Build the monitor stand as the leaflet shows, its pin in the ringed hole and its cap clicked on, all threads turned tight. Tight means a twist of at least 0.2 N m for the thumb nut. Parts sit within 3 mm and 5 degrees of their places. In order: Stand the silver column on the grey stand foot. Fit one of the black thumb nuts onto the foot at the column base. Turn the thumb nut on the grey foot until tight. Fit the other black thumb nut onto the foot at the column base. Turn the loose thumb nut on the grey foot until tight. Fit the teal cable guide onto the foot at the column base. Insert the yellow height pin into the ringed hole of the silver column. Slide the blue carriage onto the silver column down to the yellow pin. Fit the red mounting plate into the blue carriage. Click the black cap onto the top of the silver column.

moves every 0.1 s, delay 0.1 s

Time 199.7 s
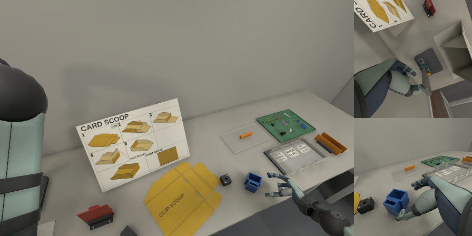C544 R584658328425557532539500592076t513495605i520584606m505583605r492534555e622573264 L362586309431548446475414455017t512481605i513440605m506463562r492466555e439532283 E494543

E405509
E440506
hold
hold
hold
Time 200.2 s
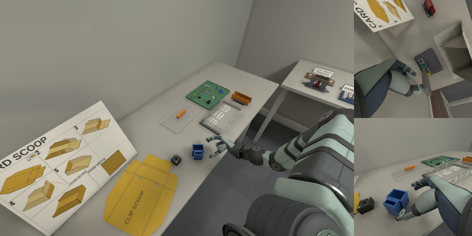C546 R536658353418557499499500600076t513495605i520584606m505583605r492534555e597572311 L341585247459548423496414449017t512481605i513440605m506463562r492466555e422531254 E470546

hold
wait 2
R491504499
R483509500
R481512501
R482511501
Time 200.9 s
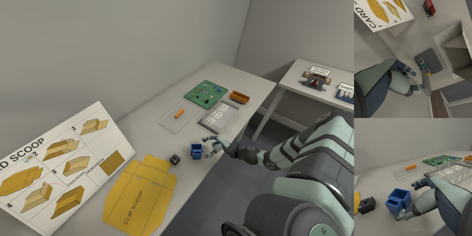C546 R532660354418557498498500600076t513495605i520584606m505583605r492534555e598576310 L341585245460548422496414449017t512481605i513440605m506463562r492466555e422531253 E470546

R485509500
R486507499
R492503498
R497500498
hold
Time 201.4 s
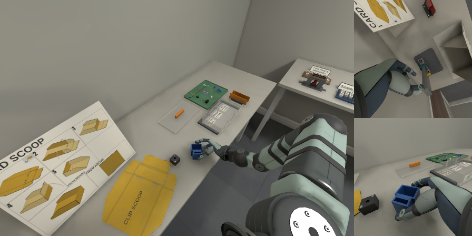C547 R525665354418557498498500600076t513495605i520584606m505583605r492534555e593581314 L341585245460548422496414449017t512481605i513440605m506463562r492466555e422531253 E470546

R500499499
Rt500502500i500499500m500499500
Rt500505500i500496500m500495500
hold
Rt500504500i500497500m500495500
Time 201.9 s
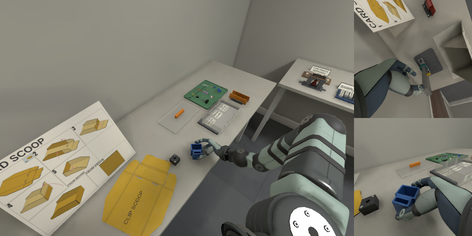C546 R524665354418557498498500600072t513497605i520582606m505582605r492534555e593581315 L341585245460548422496414449017t512481605i513440605m506463562r492466555e422531253 E470546

Rt499504500i500497500m500495500
Rt499504500i500496500m500495500
Rt500504500m500495500
Rt500504500i500497500m500495500
Rt500504500i500497500m500495500
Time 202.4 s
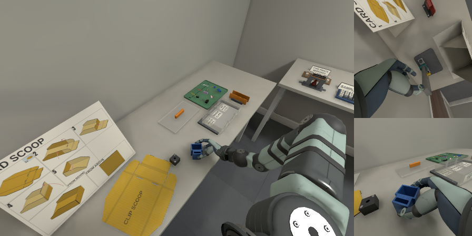C546 R524665354418557498498500600059t512503605i520576606m505574605r492534555e593581315 L341585245460548422496414449017t512481605i513440605m506463562r492466555e422531253 E470546

Rt500499500i500496500m500499500
hold
Ri500496500
Ri500496500
hold
Rt500506500i500499499m500497499
Rt501518499i499494499m500492498r500500498
Rt502529497i499489499m500487497
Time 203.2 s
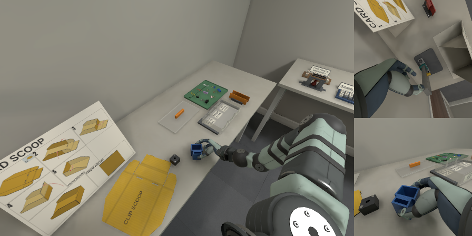C546 R524665354418557498498500600055t512503605i520571605m505571605r492534555e593581315 L341585245460548422496414449017t512481605i513440605m506463562r492466555e422531253 E470546

Rt502529496i499487499m500487497r500500497
R500497499t502530495i499484498m500484497
R500489499r500500498
R499481499r500500498e519492483
R492475498500498500500r500500498e522494478
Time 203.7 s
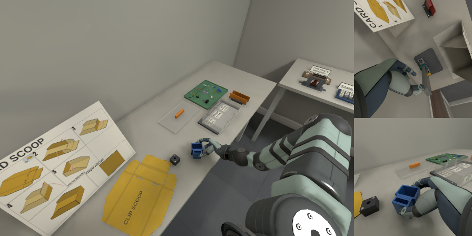C547 R525662354418557498498500600052t513506605i520570605m506570605r492534552e594580313 L341585245460548422496414449017t512481605i513440605m506463562r492466555e422531253 E470546

R483471496500496500500e511489488 Le499499500
R473473495500496500500r500500498
R460478496500495500500
R450481495500494500500
R447483493500493500500r500501498
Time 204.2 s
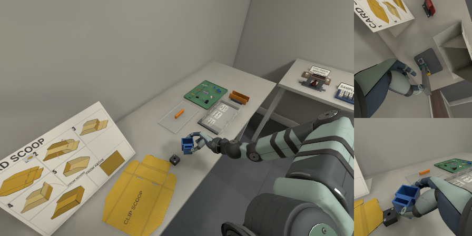C546 R510650353418557492491500600052t513506605i520570605m506570605r492534549e597575311 L341586246460548422496414449017t512481605i513440605m506463562r492466555e422531254 E470546

R447481492500493500500
R449478492500493500500
R450475492501493500500
R451473493500492500500r500501499
R452473493500493500500
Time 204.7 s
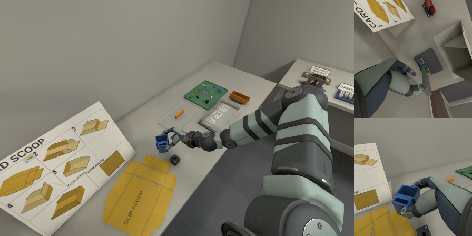C547 R483639348420558482478500597052t513506605i520570605m506570605r492535547e578566324 L341586245460548422496414449017t512481605i513440605m506463562r492466555e423531253 E470546

R453474494500494500500
R460478495500495500500
R471483496
R484489497500499501500
R494495498500499501500
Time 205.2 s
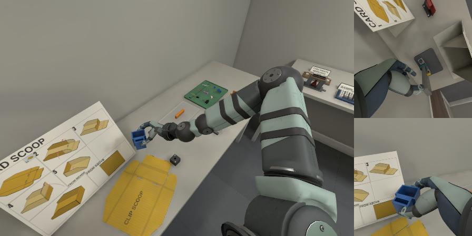C547 R463628345422558475469500595052t513506605i520570605m506570605r492536547e561556328 L341586245460548422496414449017t512481605i513440605m506463562r492466555e423531253 E470546

hold
R501499499
hold
B499502501
B497508503
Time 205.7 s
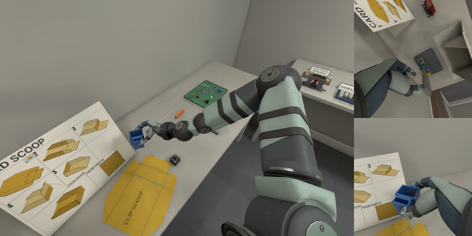C547 R462628345422557474468500595052t513506605i520570605m506570605r492536547e560556328 L341586245460548422496414449017t512481605i513440605m506463562r492466555e423531253 E470546

B495518506
B492528509
B489537512
B486545515
B483551518
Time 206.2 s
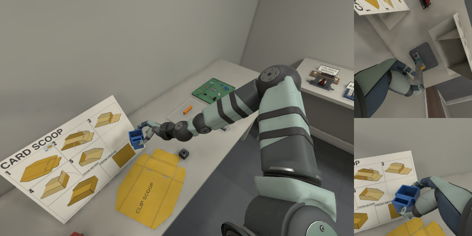C547 R461628344422557474468500595052t513506605i520570605m506570605r492536547e561556329 L341586244460548422496414449017t512481605i513440605m506463562r492466555e424531255 E470546

B481556520
B480561521
B480564521
B479566522
B479566523
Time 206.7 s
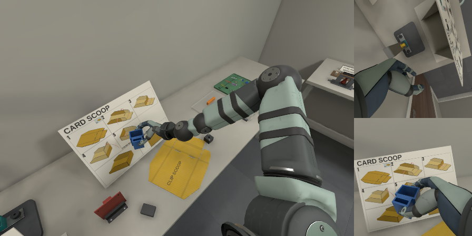C547 R462628345422557474468500595052t513506605i520570605m506570605r492536547e563556330 L341585245460548422496414449017t512481605i513440605m506463562r492466555e425531256 E470546

B479565523
B480562522
B481558520
B483553518
B485546516
